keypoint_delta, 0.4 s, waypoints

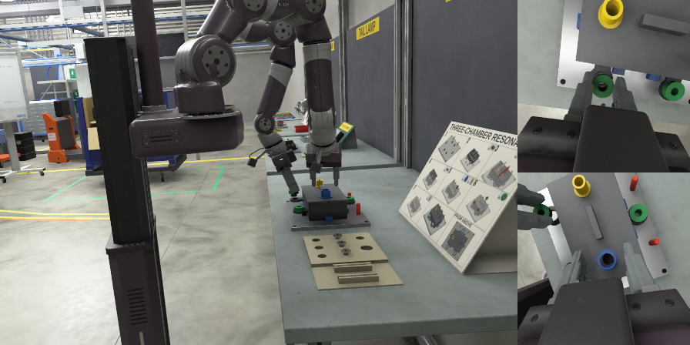R 173 288 1181, 9 85 52, 98 1 -18, 53. L 89 333 1296, 36 93 0, 0 0 -100, 29. Base. Camera 410, -1 21 98, 100 7 0

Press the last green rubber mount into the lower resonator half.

R500520500 L506504504500500510500500490 B500499500
